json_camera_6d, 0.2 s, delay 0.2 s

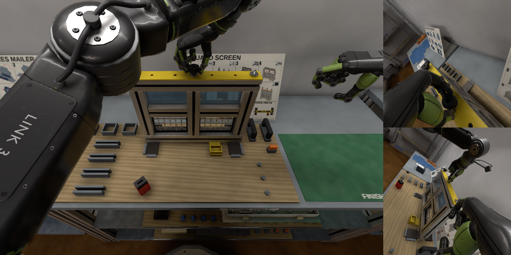R 338 -87 450, -32 53 79, -88 -47 -5, 25, tips 16 19 106, 17 75 108, 6 44 74, -10 40 66, -22 39 59. L 6 -172 511, 0 66 75, 96 22 -20, 25, tips 14 -26 124, 24 -66 125, 7 -66 125, -10 -43 56, -22 -42 51. Base. Head 0 49. Camera 626, 0 -66 -75
{"right": {"position": [0.338, -0.087, 0.450], "rotation": [-0.346, 0.708, -0.616, -0.881, -0.470, -0.045], "gripper": 0.025, "thumb": [0.016, 0.019, 0.106], "index": [0.017, 0.075, 0.108], "middle": [0.006, 0.044, 0.074], "ring": [-0.010, 0.040, 0.066], "little": [-0.022, 0.039, 0.059]}, "left": {"position": [0.006, -0.172, 0.511], "rotation": [0.296, -0.721, 0.627, 0.955, 0.222, -0.195], "gripper": 0.025, "thumb": [0.014, -0.026, 0.124], "index": [0.024, -0.066, 0.125], "middle": [0.007, -0.066, 0.125], "ring": [-0.010, -0.043, 0.056], "little": [-0.022, -0.042, 0.051]}, "base": [0.000, 0.000, 0.000], "head": [0.000, 0.849]}

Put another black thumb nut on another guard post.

{"right": {"position": [0.338, -0.087, 0.450], "rotation": [-0.346, 0.708, -0.616, -0.882, -0.470, -0.045], "gripper": 0.025, "thumb": [0.016, 0.019, 0.107], "index": [0.017, 0.075, 0.108], "middle": [0.006, 0.044, 0.073], "ring": [-0.010, 0.040, 0.065], "little": [-0.021, 0.039, 0.059]}, "left": {"position": [0.006, -0.173, 0.512], "rotation": [0.596, -0.605, 0.528, 0.803, 0.450, -0.391], "gripper": 0.010, "thumb": [0.017, -0.038, 0.121], "index": [0.023, -0.060, 0.123], "middle": [0.007, -0.063, 0.124], "ring": [-0.011, -0.043, 0.056], "little": [-0.021, -0.041, 0.051]}, "base": [0.000, 0.000, 0.000], "head": [-0.001, 0.848]}
